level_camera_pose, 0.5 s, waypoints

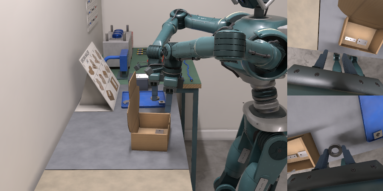R 42 614 1703, -1 100 1, 12 0 99, 40. L 82 526 1351, -9 100 1, 11 0 99, 45. Base. Camera 727, -1 34 94, 100 2 0
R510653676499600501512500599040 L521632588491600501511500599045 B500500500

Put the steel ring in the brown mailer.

R503655628500600499513501599001 L520632588
